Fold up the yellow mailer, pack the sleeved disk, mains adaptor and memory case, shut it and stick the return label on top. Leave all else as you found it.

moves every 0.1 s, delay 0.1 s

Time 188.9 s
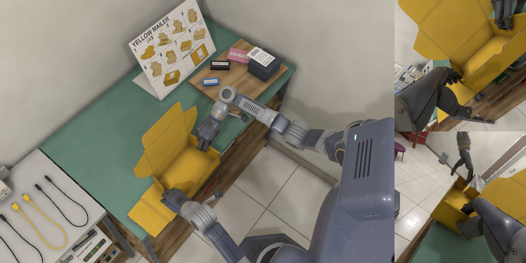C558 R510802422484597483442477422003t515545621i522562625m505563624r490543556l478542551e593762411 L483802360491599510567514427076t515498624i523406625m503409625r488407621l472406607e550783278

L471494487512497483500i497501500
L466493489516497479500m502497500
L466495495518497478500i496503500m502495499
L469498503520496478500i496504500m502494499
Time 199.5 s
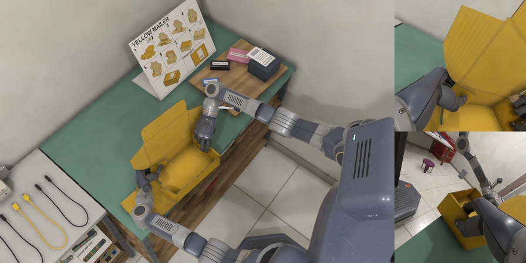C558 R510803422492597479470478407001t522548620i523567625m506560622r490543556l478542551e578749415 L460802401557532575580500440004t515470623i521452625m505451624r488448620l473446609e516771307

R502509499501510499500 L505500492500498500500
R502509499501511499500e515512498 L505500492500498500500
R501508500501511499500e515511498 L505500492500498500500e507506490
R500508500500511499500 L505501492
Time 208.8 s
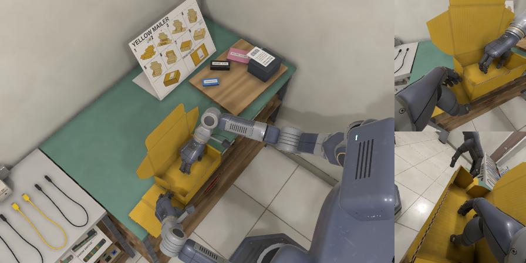C558 R496811405499600501431500427059t515510625i523582625m506584625r490540566l479539560e585763406 L482802360535583544572505431062t515492624i521415626m504415625r487414622l473412609e546783282

L487497462494504510500
L491501459494508512500
Rt498501500i500503500 L495505454494512515500
L499509451495516517500
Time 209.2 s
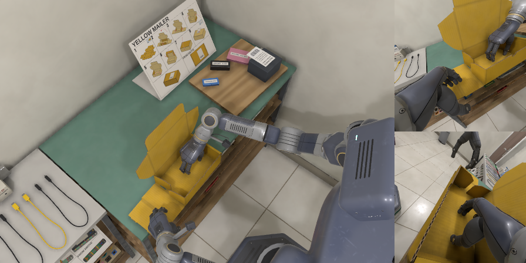C558 R496811405499600500431499427059t515510624i523583625m506584625r490540566l479539560e585763405 L476802342524591534565511425062t515492624i521415626m504415625r487414622l473412609e548783282

L502511449495518518500
L503512449495518518500
Ri500499500 L503512448495518518500
L502511452495517517500
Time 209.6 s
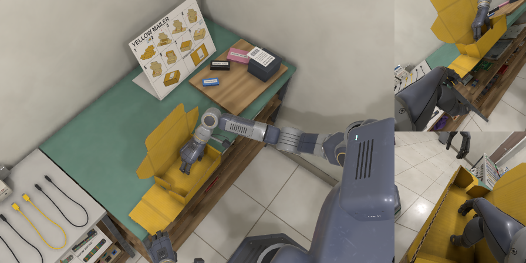C558 R496811405499600500431499427061t515509624i523585625m506584625r490540566l479539560e585763405 L476807319505597524539520410062t515492624i521415626m504415625r487414622l473412609e554782282

L501507471497511511500
L500503491
hold
hold
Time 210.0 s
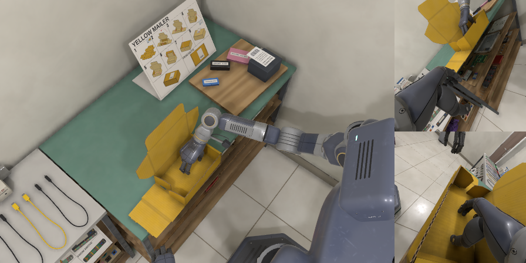C558 R496811405499600500431499427060t515509624i523584625m506584625r490540566l479539560e585763405 L476809308494598521524522405062t515492624i521415626m504415625r487414622l473412609e555782283

Rt499501501m500507502
hold
L499501501
L498501501
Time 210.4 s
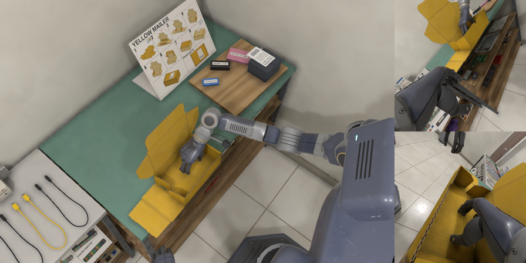C558 R496811405499600501431500427060t515510625i523584625m507584625r490540566l479539560e585763406 L476809308495598521525521405062t515492624i521415626m504415625r487414622l473412609e554782283

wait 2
Rm499507501 L500501501
Rt499500499
Lt517485500i500493500m499512500r500514500l498507501
Lt519478501i501481497m498508503r498511502l498517502
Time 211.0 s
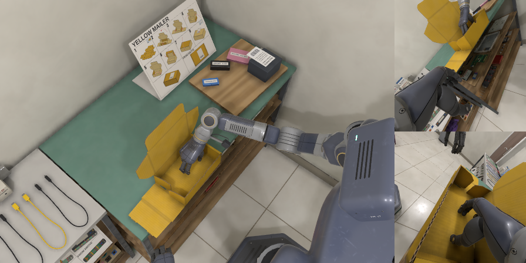C558 R496811405499600501431500427060t515510624i523584625m506584625r490540566l479539560e585763406 L476809309495598520525521405061t515491624i521415626m504415625r487414622l473413609e554782283

Rm499507502 Lt517466494i502482497m500517496r499518497l498517502
Lt511460483i503482495m501517494r500517496l500517500
Ri501500500 Lt506460478i503482494m502517494r501517495l503516498
Rt499500501 Lt501466473i502483492m501515492r502516493l505515497
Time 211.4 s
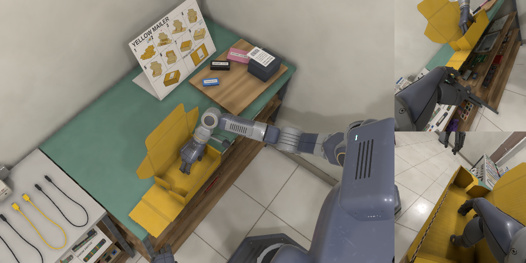C558 R496811405499600500431499427060t515509624i523584625m506584625r490540566l479539560e585763406 L476809309495598520525521405020t538449615i523392622m504437621r487437619l471435611e554782283

Lt498474476i501484491m500515491r502515492l505514496
Ri500500501 Li501487491m500514490r502514491l505514494
Li501487490m501513489r502513490l505513493
Lt502498496i501488490m501512488r502512489l504513493
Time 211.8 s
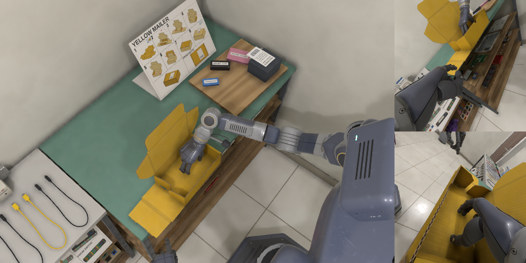C558 R496811405499600500431500427060t515510625i524584625m506584625r490540566l479539560e585763406 L476809309495598521525521405000t538417588i525371611m505455610r489457609l477453605e554782283

Rm499507502 Lt504500497i501489489m500510487r502511488l506512492
Lt504500498i501492491m500509487r501510488l507511491
Lt504500498m500508487r501509487l509508492
L499508501m500505488r501508487l507503494
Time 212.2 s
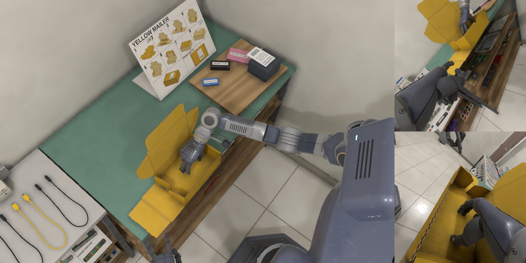C558 R496811405499600500431499427060t515510625i524584626m506585626r490540566l479539560e585763406 L476809309495598520525521405000t541415584i526358598m505469593r491471594l479468595e554782283

L497523502t499501501m500502491r501504489l504502495
Ri500501499 L496533503501500500500m500500493r500501492l503501496
L496535503502500500500t497500501m500499494r500500494l503501496
Rm500506501 L496534503502500501500t498500501m500498495r500499494l503501496
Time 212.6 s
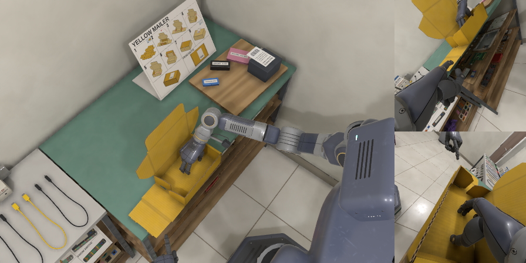C558 R496811405499600500431500427060t515510625i524584625m506585626r490540566l479539560e585763406 L475820310495597522525522406000t541417585i527357597m505472581r492476580l482472590e555782282

L494530504t498500501m500498495r500499494l503501496
L490522508m500497495r499498495l503500496
Ri500499500 L485510512m500497495r499498495l502500496
R503512500t499499499 L482503514m500497496r499498495l502500496
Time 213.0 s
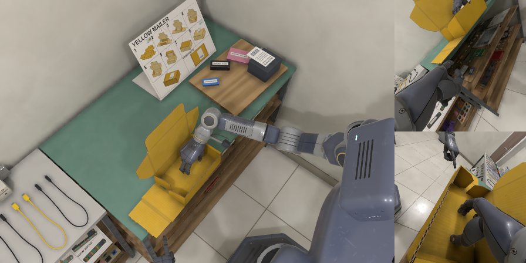C558 R496811405499600501431500427061t515509625i524585625m506585625r490540566l479539560e585763406 L472831312494597523524524406000t539416586i527357597m505469574r492474573l483473585e553782283

L481501515m500497496r500498495l502500495
L485495512m500497496r500497495l502500495
Rt499500500m499505502 L493487506m500497496r500497496l502500495
L499482503m500496496r499497496l502500495
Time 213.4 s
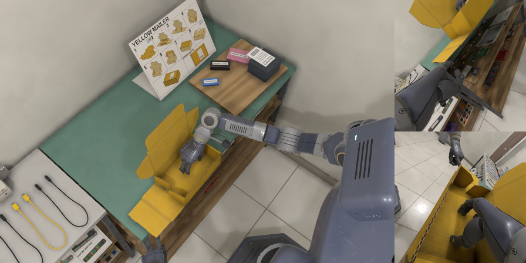C558 R496811405499600500431499427061t515509624i524584625m506585625r490540566l479539560e585763405 L465830318494597523524524406000t539416586i527357597m505465568r492470566l483473579e546783283

Rt499500501i499500501 L502480502r499497496l501499496
L502480502m500497497r499497497l501499496
L501481502i500501501r499496497l501499496
Rm500505502 L501480502i500502503m500499499r499496497l501499495
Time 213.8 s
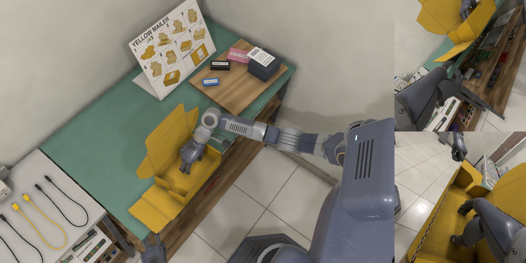C558 R496811405499600500431499427060t515509624i524584626m506585625r490540566l479539560e585763405 L465821318494597523524524406000t539416586i527357597m505460564r491466562l483473573e546783283

L501478504500502500500i500502503l501499495
L502476507498504499500l501499496
L503473509497506499500i500498498l500498496
L503472510497506499500i500495494l500498496
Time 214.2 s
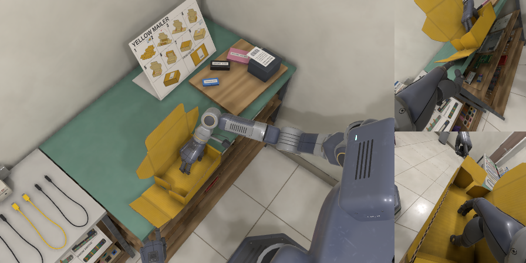C558 R496811405499600500431499427060t515509624i524584626m506585626r490540566l479539560e585763406 L466811320495598521521522405000t539416586i527360601m505460564r490463559l483471568e545783284

L504472512496506499500i500493491l500498496
L506474514496506499500l500498496
Ri500501499 L508476516496506499500i500496493l500498496
L510477518495506499500i501497495l500498496
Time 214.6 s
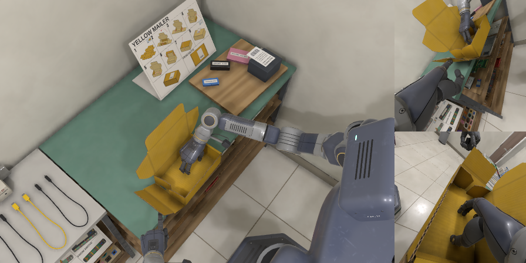C558 R496811405499600500431499427060t515509624i524584626m506585626r490540566l479539560e585763405 L468799325498599516512516402000t539416586i526354593m505460564r490463559l481469563e539782285

Rt500501500 L511478519495505499500i502500499l500498496
Rm500505501 L511481520496505500500i503504505l500497497
L511484521496505500500i503507509l500497497
L512487521496505499500i503505507l500497497
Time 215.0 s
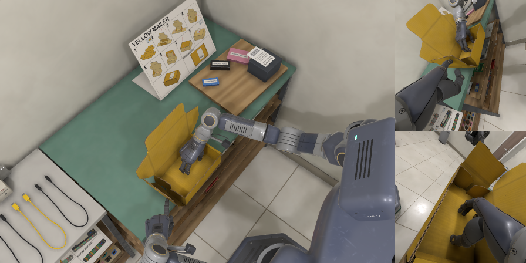C558 R496811405499600500431499427061t515509624i524585625m506585625r490540566l479539560e585763405 L473790333499600508504509400000t539416586i527356595m505460564r490463559l480466558e534781287

L512489521496506499500i502505507l500497497
L509492517497504500500i500503504l500498497
Ri500499501 L505497508499502500500i498499499
Rm500504502 L502500502i497495493
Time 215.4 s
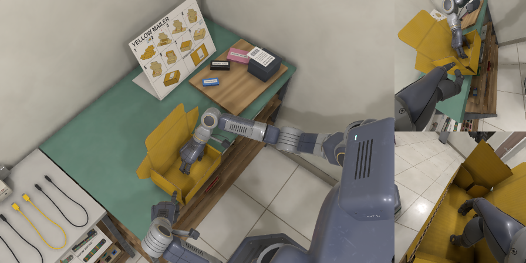C558 R496811405499600501431500427061t515509624i524585625m507585625r490540566l479539560e585763406 L477786341500600503498503400000t539416586i528362603m505460564r490463559l479463555e530780289

Li496494493
Rt499501501
L496502495i500495493
L489506485501498500500i503495493
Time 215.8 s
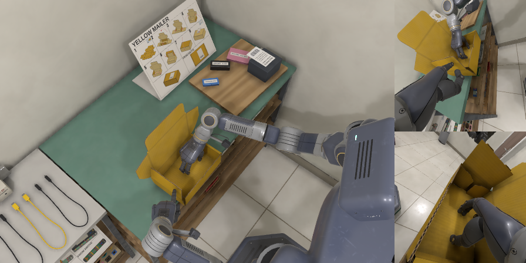C558 R496811405499600500431499427060t515509625i524584626m507585625r490540566l479539560e585763406 L477786341500600504498504400000t539416586i523358599m505460564r490463559l479463554e530780289

L485509478501497500500i506495493
Rt499500500m499502501 L486511477502497500500i508495493
Rt500505500i500498500m500498500l500500499 L488513480502497500500i508496493
Rt500510499i500495499m500495499r500500497l501500497 L489515483502497501500i506496493
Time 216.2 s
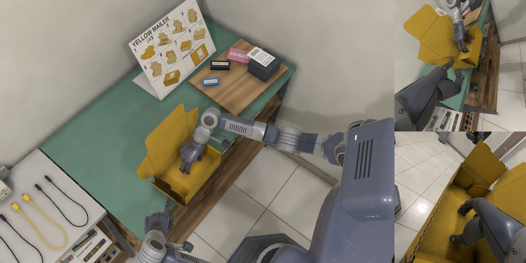C558 R496811405499600500431500427060t515509625i524584626m507584625r490540566l479539560e585763406 L472790332500600506502506400000t539416586i530354594m505460564r490463559l479463554e530780288

Rt500514499i500494500m500493499 L491515485502496501500i501495493
Rt500513499r500500497l501501497 L492516485503496500500i494495492
Rt500510499i499495500m500499500r500500497l501500497 L494515487502497500500i491495493
Rt500507500i499496500m500502501l500500498 L495515489501497500500i495501501
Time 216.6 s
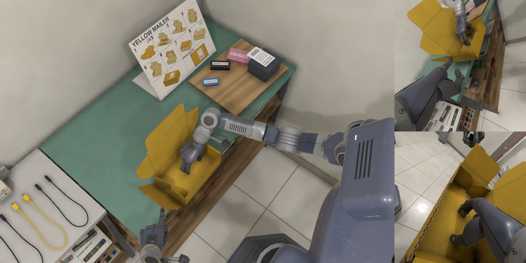C558 R496811405500600500431500427056t515511624i524585625m507578624r490540562l479540556e585763406 L467797325500599510507510401000t539416586i529351590m505460564r490463559l479463554e533781286

Rt500504500m500503501r500500497l500500498 L496515491501497500500i500503504
Rt500503500i500497500m500503500r500501498l500501499 L497515492502497501500i501506508
Rt500502500m500504500r500502500 L498515492501497501500i501504506
Rt500501500i500498500r500501501l500500501 L498515492501497500500
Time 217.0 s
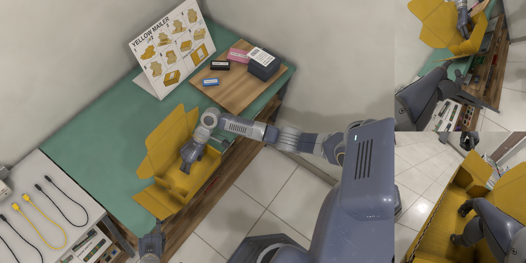C558 R496811405500600500431500427057t515511624i524585625m507580625r490540559l479540554e585763406 L466804321499599513512513401000t539416586i526355594m505460564r490463559l479463554e536782285

Rr500500502l500500502 L500515490501498500500
Rt500501500r500500502 L505515487i500501500
Rm500502501r500500502l500500502 L510514485500499500500i500499499
Rt500500501r500500502 L514513483i500498497
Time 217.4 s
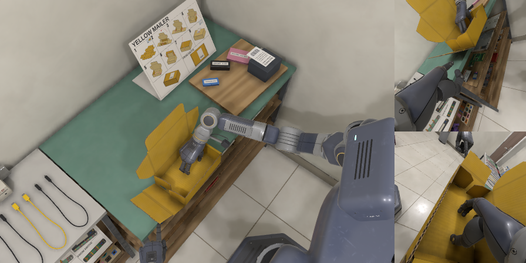C558 R496811405500600500431500427058t515510624i524584625m506582624r490541562l478540556e585763406 L467811316498599514514514402000t539416586i526357598m505460564r490463559l479463554e540782284

Ri500499501l501499502 L510507484499502501500
Rr500500502 L500495488498505500500
Ri500499500 L487480493497509500500
L476468497496512500500i501497496
